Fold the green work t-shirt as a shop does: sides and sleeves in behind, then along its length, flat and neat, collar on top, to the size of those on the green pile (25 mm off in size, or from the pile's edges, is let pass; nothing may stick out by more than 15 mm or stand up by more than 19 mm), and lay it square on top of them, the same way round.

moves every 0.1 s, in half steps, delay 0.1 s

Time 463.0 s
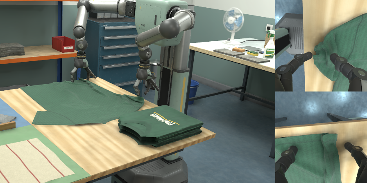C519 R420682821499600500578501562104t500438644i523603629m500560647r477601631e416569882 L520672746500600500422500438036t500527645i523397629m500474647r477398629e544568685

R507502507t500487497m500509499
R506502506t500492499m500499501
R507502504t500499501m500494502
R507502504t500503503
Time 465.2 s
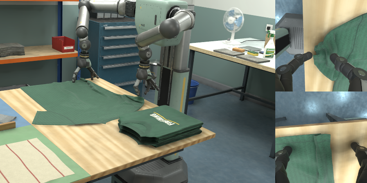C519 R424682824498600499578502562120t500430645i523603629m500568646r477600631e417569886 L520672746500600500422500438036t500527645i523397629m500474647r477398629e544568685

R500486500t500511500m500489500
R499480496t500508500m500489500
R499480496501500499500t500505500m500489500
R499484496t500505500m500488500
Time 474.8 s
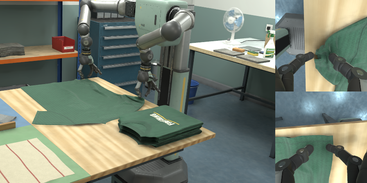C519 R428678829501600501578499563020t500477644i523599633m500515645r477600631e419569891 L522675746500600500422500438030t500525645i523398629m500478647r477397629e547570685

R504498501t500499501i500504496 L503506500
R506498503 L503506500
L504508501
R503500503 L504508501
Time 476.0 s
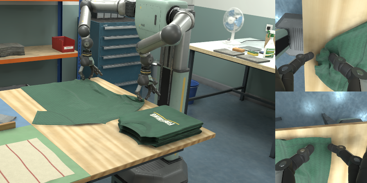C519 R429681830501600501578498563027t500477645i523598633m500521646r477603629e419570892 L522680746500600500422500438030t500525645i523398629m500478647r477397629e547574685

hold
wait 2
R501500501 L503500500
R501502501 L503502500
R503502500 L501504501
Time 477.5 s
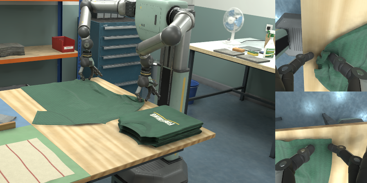C519 R428682830501600500578499563026t500478644i523598633m500521646r477603629e419570891 L522682746499600500422500438029t500524645i523398629m500478647r477397629e547576685

hold
Lt500500501
hold
Rt500502500m500497500 L501502501t500498501m500503500
R501502501t500504500m500495500 L500504503t500496500m500505500
R500502500 L501504504t500495500
Rt500504500m500495500 L503502506t500495500m500505500
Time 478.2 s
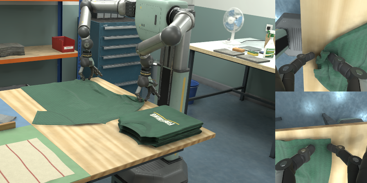C519 R428682830501600500578499563022t500479644i523598633m500519647r477603629e419571891 L522682746499600500422499437025t500523645i523398629m500480647r477397629e547576685

R500504500t500504500m500495500 L503502506t500495500m500505500
Rm500495500 L500504506t500495500m500505500
R500502500t500503500m500495500 L501502504m500505500
Rt500503500m500496500 Lt500496500m500505500
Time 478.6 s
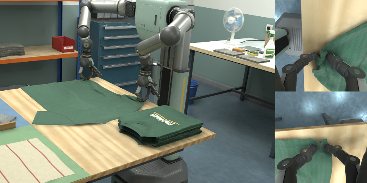C519 R428682830501600500578499563013t500483644i523598633m500513646r477603629e419571891 L522682747499600500422499438015t500518645i523398629m500486647r477397629e546576685

R500504500t500503500m500496500 L503504503t500496500m500505500
R500504500t500503501m500496501 Lt500496500m500505500
Rt500503501m500496501 Lt500496501m500505500
R501502501t500503501m500496500 Lm500506500
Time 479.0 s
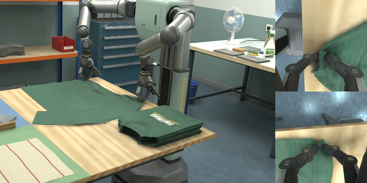C519 R427682829501600500578499563006t500486644i523598633m500510647r477603629e418570891 L522682748499600500422499438006t500515644i523398629m500491647r477397629e546577686

Rt500504500m500494500 Lt500501500m500506499
Rt500505500 L504504501m500506499
Rt500505500m500494500 Lt500498499m500503498
Rt500505498i500504497m500493497r500499501 Lt500492498i500501501m500511495r500503503
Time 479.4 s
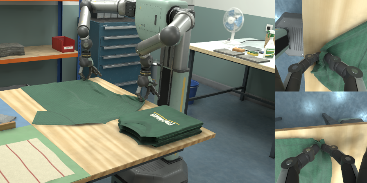C519 R427682829501600500578499563002t500488645i523598633m500507648r477603629e418570890 L522682748499600500422499438003t500515645i523398629m500495647r477397629e546576686

Rt500511495i500501499m500483491r500495504 Lt500486495i500504504m500519490r500506505
R501506501t500517492i500498502m500474486r500494505 Lt500483493i500508506m500524486r500506505
Rt500518492i500493505m500473485r500494505 Li500508506r500506505
Rr500494505 Li500506505r500506505
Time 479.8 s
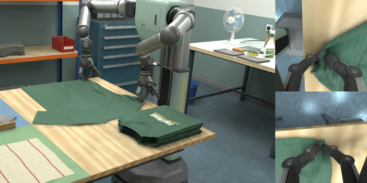C519 R427682829501600500578499563000t500489645i523598633m500507647r477598632e418570890 L522682748499600500422499438001t500514645i523403634m500495647r477402633e546577686

Ri500494505r500494505 Li500507504r500506505
Ri500493504r500493505 L503498500i500507504r500507505
R503500500i500493504r500493504 L501494501i500507504
R503496500i500493504r500493504 L497482500i500507504
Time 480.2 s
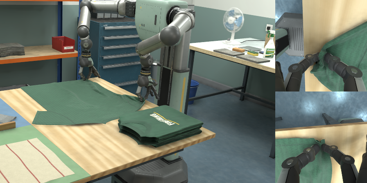C519 R427682829501600501578499563000t500489645i523590639m500507647r477591638e418570890 L522682748500600500422500438001t500513645i523412639m500495647r477409639e546576685

R500490500i500493504r500493504 L494470497i500507504r500503502
R497484497500500503500i500493504r500493504 L492462494i500507504r500503502
R497482494i500494503r500493504 L487456490499500499500i500506503
R499482493i500496502 L486454489
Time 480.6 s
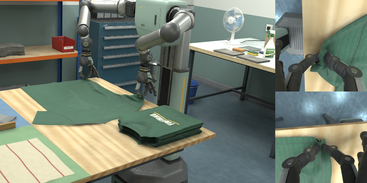C519 R427679828500600501578499563000t500489645i523582643m500507647r477583643e418570891 L520675747500600500422500438001t500513644i523419644m500495647r477413641e546572685

R497482494499502501500i500497501r500497501 L483456489
R494482494 L480456486
R494482494500500500500r500498500 L479454484
R494482491 L476454482
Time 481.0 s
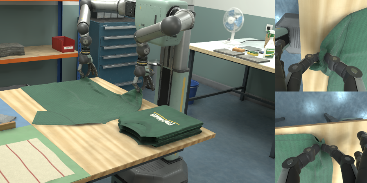C519 R425676827500600500578500562000t500489645i523578645m500507647r477579645e419568891 L516665744500600500422500438001t500513644i523422645m500495647r477414642e546564685

R493482490 L472454477e510456499
R490484490 L468456476
R490486490 L468460476
R490488490501500499500 L466466474
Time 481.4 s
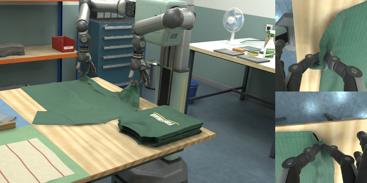C519 R423672825500600500578500562000t500489645i523578645m500507647r477578645e418567890 L509655738501600499422500438001t500513644i523422645m500495647r477414642e548555685

R489488489503500497500 L465470473
R487488487504500496500 L463474469501500501500e504468504
R486490486506500494500 L462476467e496462510
R487492487504500496500 L463480469e490474510
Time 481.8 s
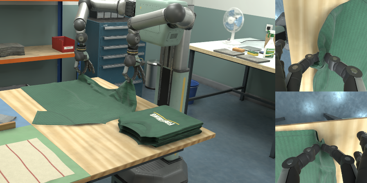C519 R420670822503600503578496562000t500489645i523578645m500507647r477578645e417566886 L501649732500600500422500438001t500513644i523422645m500495647r477414642e549549685

R487492487503500494500 L466484472e490488507
R492494491 L475490480e493494504
R494496494503500497500 L483494486
R499498499 L493496493
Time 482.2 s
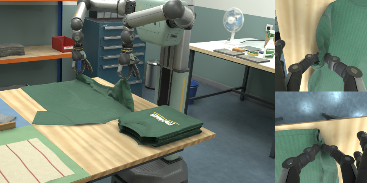C519 R418669820506600505578492562000t500489645i523578645m500507647r477578645e416565882 L494646727501600500422501438001t500513644i523422645m500495647r477414642e548545686

hold
hold
L503500500
hold
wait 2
